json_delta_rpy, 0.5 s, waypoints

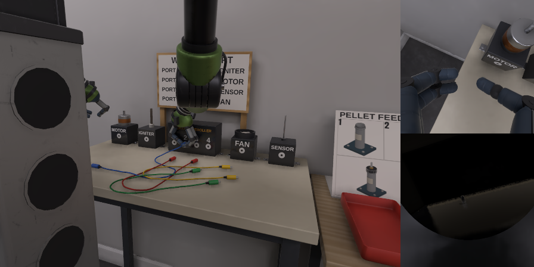R 581 38 33, 10 -2 -100, -16 -99 0, 4, tips 0 -10 125, 12 11 130, -12 11 130. L 521 427 138, 48 23 -85, 36 -93 -5, 26, tips 0 22 130, 12 -21 131, -12 -21 131. Base. Camera -303 -366 312, 91 34 -22, 35 -93 2

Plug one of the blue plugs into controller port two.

{"right": {"position": {"x": -3.6, "y": -0.5, "z": 2.2}, "rotation": {"roll": 0.0, "pitch": 0.1, "yaw": -0.1}, "grip": 0.23, "thumb": {"thumb_x": 0.0, "thumb_y": -14.7, "thumb_z": 5.3}, "index": {"index_x": 0.0, "index_y": 11.5, "index_z": 0.9}, "middle": {"middle_x": 0.0, "middle_y": 10.7, "middle_z": 1.1}}, "left": {"position": {"x": -43.8, "y": -78.2, "z": -19.6}, "rotation": {"roll": -6.4, "pitch": 5.8, "yaw": 15.9}, "grip": 0.21, "thumb": {"thumb_x": 0.0, "thumb_y": 0.7, "thumb_z": -0.1}, "index": {"index_x": 0.0, "index_y": -0.6, "index_z": 0.0}, "middle": {"middle_x": 0.0, "middle_y": -0.6, "middle_z": 0.0}}, "base": {"forward": -0.4, "left": 0.0, "turn_left": 0.0}}
